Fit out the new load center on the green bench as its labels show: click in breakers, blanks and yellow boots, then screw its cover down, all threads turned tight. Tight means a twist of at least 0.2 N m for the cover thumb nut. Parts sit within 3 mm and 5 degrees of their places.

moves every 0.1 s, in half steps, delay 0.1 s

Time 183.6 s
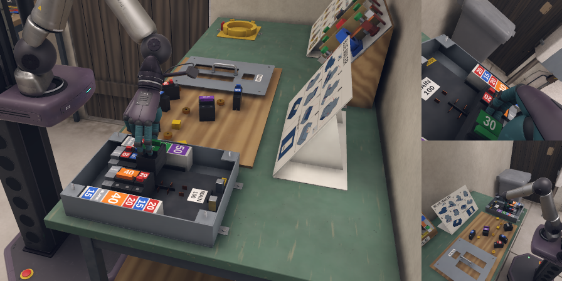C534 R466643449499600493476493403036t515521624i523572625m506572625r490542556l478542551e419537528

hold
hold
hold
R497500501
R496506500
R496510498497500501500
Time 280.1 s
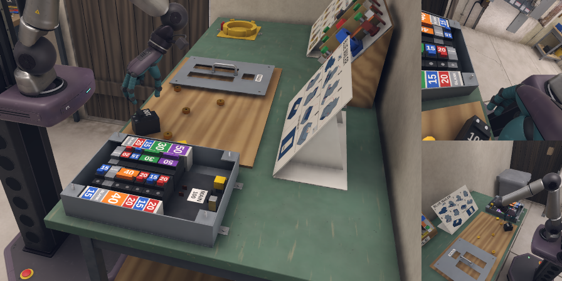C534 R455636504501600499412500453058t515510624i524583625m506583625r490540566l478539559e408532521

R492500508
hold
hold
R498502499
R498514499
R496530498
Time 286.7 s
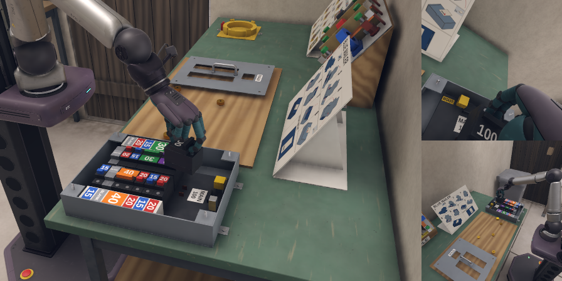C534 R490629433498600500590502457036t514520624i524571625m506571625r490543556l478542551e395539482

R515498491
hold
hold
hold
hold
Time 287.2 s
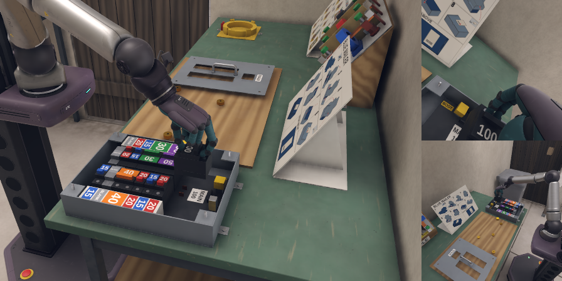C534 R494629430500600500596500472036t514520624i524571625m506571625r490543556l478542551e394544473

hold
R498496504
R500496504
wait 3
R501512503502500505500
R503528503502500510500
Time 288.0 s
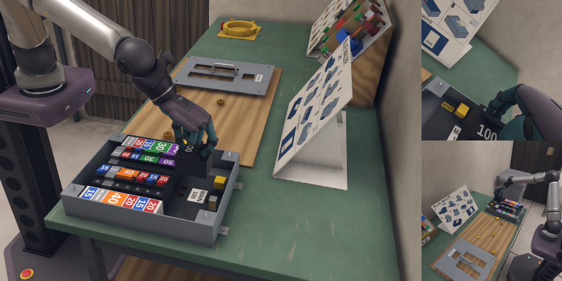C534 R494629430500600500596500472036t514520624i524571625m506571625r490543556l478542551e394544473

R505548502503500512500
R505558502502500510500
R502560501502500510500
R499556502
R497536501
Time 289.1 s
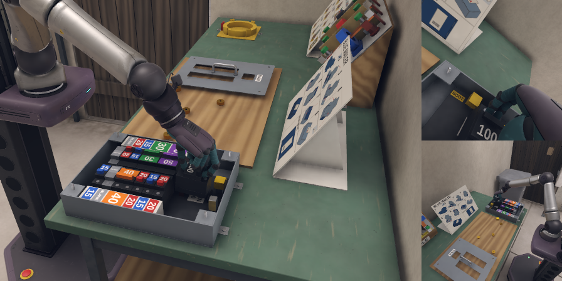C534 R495644430492600503596509472036t514520624i524571625m506571625r490543556l478542551e401550469

R497496501
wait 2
R497498501
R497504501
R497508501
R497510501
R500508500
R504506500
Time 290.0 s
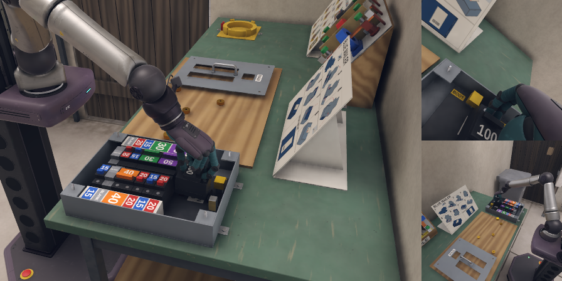C534 R494645430492600503596509472036t514520624i524571625m506571625r490543556l478542551e401550469

R504504500
R499502502498500495500
R492504503498500490500
R489504504497500486500
R489508504497500488500
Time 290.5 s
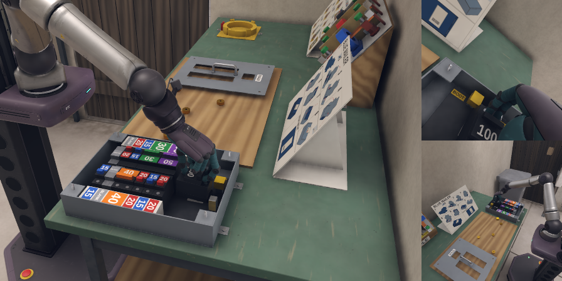C534 R495647430494600502596506472036t514520624i524571625m506571625r490543556l478542551e401551468

R492508503
R494510504
R497512503
R497512501
R497518501
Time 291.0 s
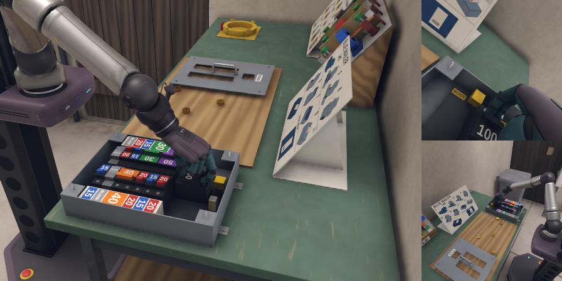C534 R494649430499600500596501472036t514520624i524571625m506571625r490543556l478542551e399551467

R497522501
R497526501
R496532500
R496536500
R496540500
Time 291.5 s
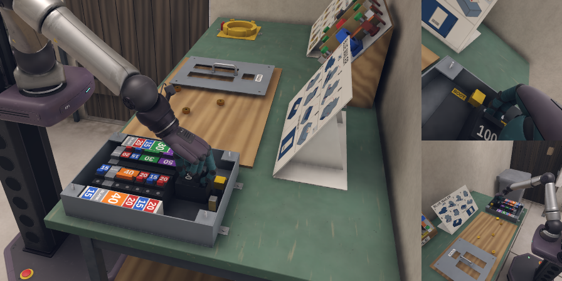C534 R494649430500600500596500472036t514519624i524570625m506570625r490543556l478542551e399551467

R496544500
R495550502
R495554502
R503502497500500500500
hold
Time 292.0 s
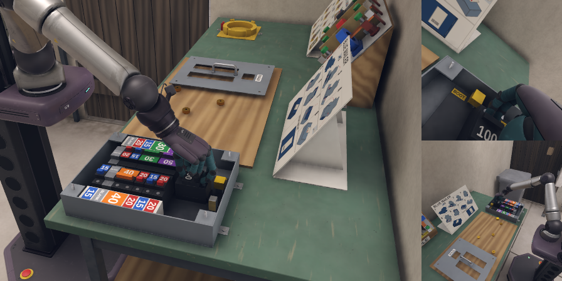C534 R494649430500600500596500472036t514518624i524569625m506569625r490543556l478542551e400552466

hold
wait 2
R501502498
R501498498
R501490498
R501484498
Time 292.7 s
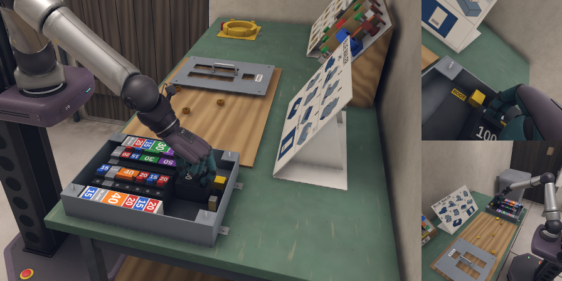C534 R494649430499600500596501472036t514517624i524568625m506569624r490543556l478542551e399551467

hold
hold
hold
R497496501500500500500
hold
hold
hold
R499496502
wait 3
Rt502523495i499491498m500491497
R500492500t500508499i500497499m500497499
R501486498t500499500i500501500m500501500
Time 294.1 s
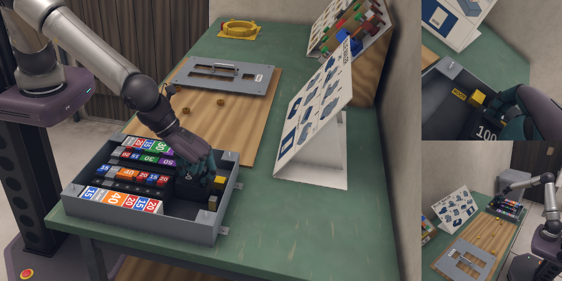C534 R494649430499600501596501472036t514518624i524569625m506569625r490543556l478542551e399551467

Rt500497500i500503500m500503500
R501488498t500496500i500505500m500505500
Rt500492499i500512500m500512500r500498504l500499504
R499500502t501494500l500499503
Rt501497500i500507500m500507500r500498507l501498505
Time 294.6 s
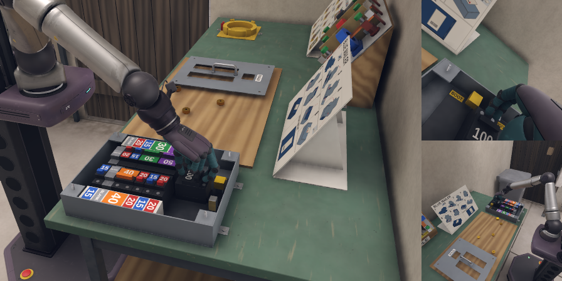C534 R495647430499600501596501472049t514512624i524576625m506576625r490543556l478541551e399551467

Rt501501500r500500504l500500503
Rr500500502l500500503
Rt500501500m500501500r500500502l500500503
Rl500500502
Rr500500502
Rr500500502l501500501
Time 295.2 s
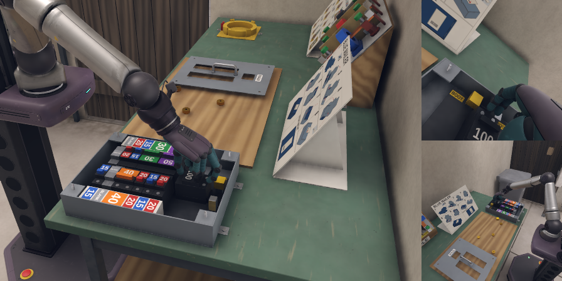C534 R495648430499600501596501472058t515510624i524583625m506583625r490541564l478540558e399551467

R499494502r500499502l501499501
R499482502
R498468504499502497500
R501458512499508497500
R505454524500516500500
R513460549499530502500
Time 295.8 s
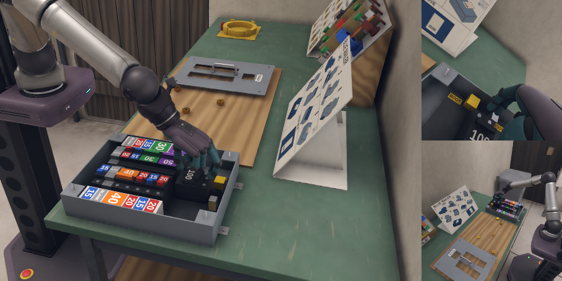C534 R495643430500600500596500471058t515510624i524583625m506583625r490540566l479539559e398549469

R518470573499542502500
R518478599498552499500e557446639
R511484614498558499500e549452646
R496488623499560497500e533460643
R484492626499562497500e518468633
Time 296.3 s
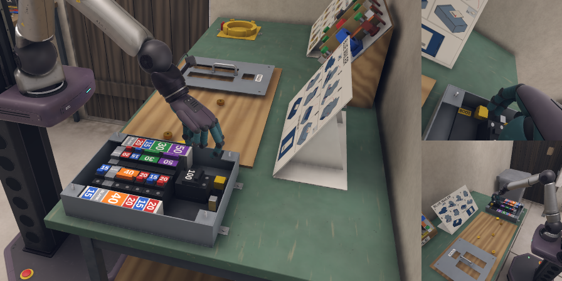C534 R498638446499600500583501444058t515510624i524583625m506583625r490540566l479539559e408538493

R465502624498564499500e508476621
R451516621498564499500
R443534606498564499500
R440550587498560499500
R449552563500550500500
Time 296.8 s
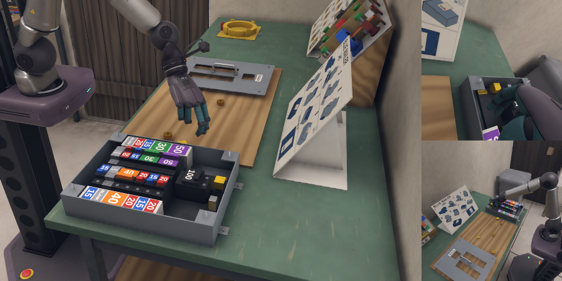C534 R491639472500600500549500413058t515510624i524583625m506583625r490540566l479539559e410533518

R462542542500536500500
R476526524500522500500
hold
hold
hold
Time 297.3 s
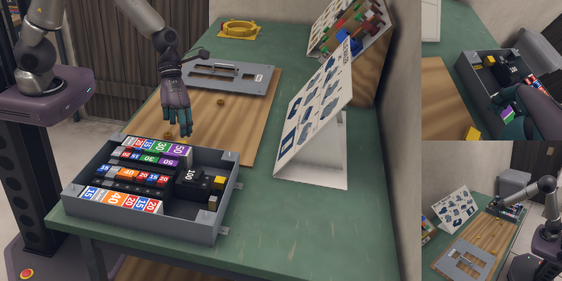C534 R484647481500600499525499403058t515510624i524583625m506583625r490540566l479539559e413534525

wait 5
R497500497
hold
hold
hold
R497514501502498501500t500504500i500496500m500497500
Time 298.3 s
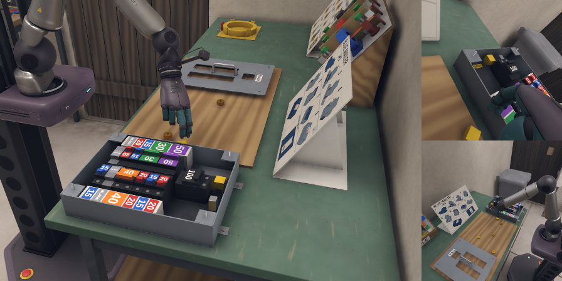C534 R484648481500600499525499403058t515510624i524583625m506583625r490540566l479539559e413534525

R497530501t500506500i500495500m500495500
R496544500i500495500
R496546500500498500500t500505500i500496500m500495500
R496548500t500502500i500499500m500499500
R496548498t500511499i499495500m500495499r500501498l500500499
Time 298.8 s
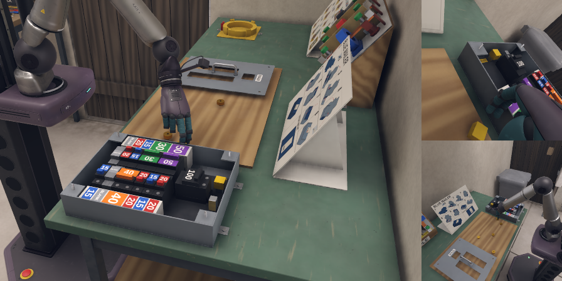C534 R484655481500600500526500404045t515516624i524577625m506577625r490540566l479539559e418536526

R496542498t501521496i499489499m500491498r500500497l500500497
R495534496t502527493i499485498m499488497l501500497
Rt500492501i501503500m499505501r500500502l500500501
R496510494t499484503i501508501m500509503r500500502l500500502
Rt499483503i501509501m500511503
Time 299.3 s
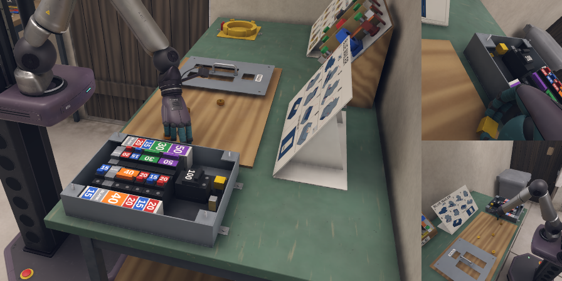C534 R484662482500600499527499404027t516528623i523570625m506569624r491540565l479539558e424540528

R496502494503502499500t499493501i500503501m499509502l500500501
Rt500499500m499508501
R495498491t500502500i500499500m499507500
Rt500508499i500494499m500494499
Rt500507500i500493500m500493499
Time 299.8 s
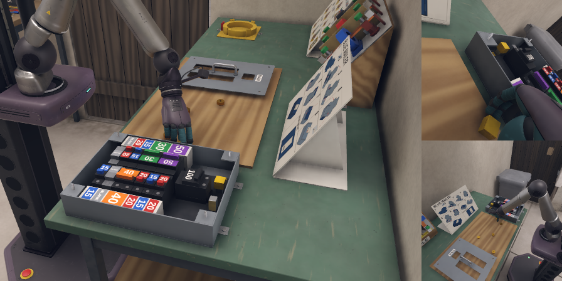C534 R484663482500600499527499404043t515517625i524575626m507575626r491540565l479539559e424541529

Rm500493499
Rt500504500i500495500m499494500
Rt500504500i500493500m499495500
Rt500505500m500495500
Rt500505500i500494500m500495500
